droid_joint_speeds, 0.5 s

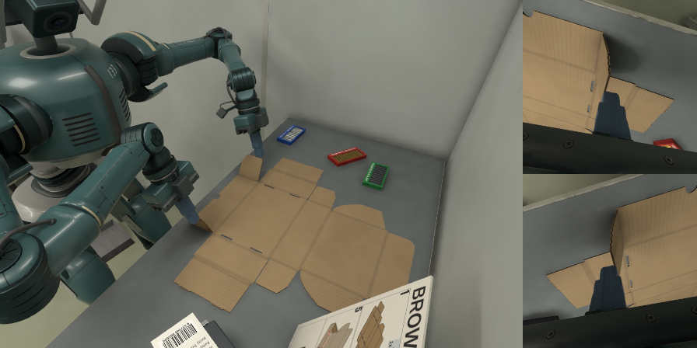R joints 83 30 -87 131 -117 92 -72, 362 -49 79, 35 10 -93, 12 98 15, 0. L joints 89 76 -93 131 -103 68 -128, 402 257 80, 33 -17 -93, 12 98 -14, 0. Torso joints 335. Base. Camera 682 -477 596, -28 75 -60, 93 37 3

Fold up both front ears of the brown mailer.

[-0.12, -0.24, -0.04, -0.17, -0.22, -0.16, 0.13, 1.00, -0.14, -0.20, 0.00, 0.05, -0.11, -0.19, 0.30, 1.00, 0.000, 0.000, 0.000, 0.000]
